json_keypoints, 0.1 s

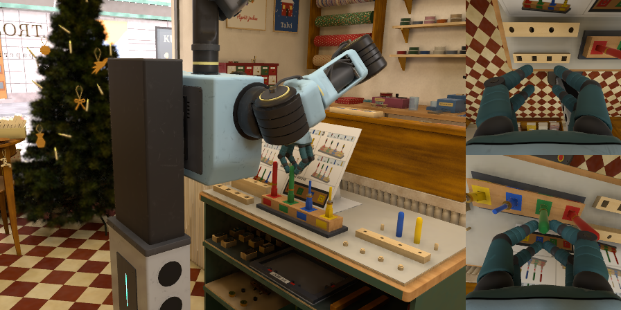R 418 45 156, 0 0 -100, -21 98 0, 14, tips 18 -14 130, 19 16 131, -19 6 128, -19 -8 128. L 371 282 194, 0 -1 -100, 0 -100 1, 30, tips 18 23 131, 19 -23 131, -19 -23 131, -19 23 131. Base. Camera -482 -801 481, 59 77 -23, 79 -61 1
{"right": {"points": [418.2, 45.8, 276.1, 421.3, 29.0, 156.1, 414.1, 61.8, 156.1], "thumb": [18.3, -14.0, 130.3], "index": [18.6, 15.8, 130.7], "middle": [-18.6, 6.4, 128.0], "ring": [-18.6, -8.3, 127.8]}, "left": {"points": [370.8, 282.4, 314.5, 370.8, 256.5, 194.7, 370.7, 306.6, 194.3], "thumb": [18.1, 23.0, 130.6], "index": [18.6, -23.3, 131.1], "middle": [-18.6, -22.6, 131.3], "ring": [-18.6, 22.8, 131.2]}, "base": [0.0, 0.0, 0.000]}

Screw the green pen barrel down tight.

{"right": {"points": [418.3, 46.2, 285.5, 423.3, 21.3, 165.6, 412.5, 70.4, 165.5], "thumb": [18.3, -24.6, 130.3], "index": [18.6, 24.3, 130.6], "middle": [-18.6, 19.4, 129.5], "ring": [-18.6, -19.3, 129.3]}, "left": {"points": [370.7, 282.6, 314.5, 370.8, 256.7, 194.7, 370.6, 306.7, 194.3], "thumb": [18.1, 23.8, 130.5], "index": [18.6, -23.3, 131.2], "middle": [-18.6, -22.4, 131.2], "ring": [-18.6, 23.1, 131.2]}}
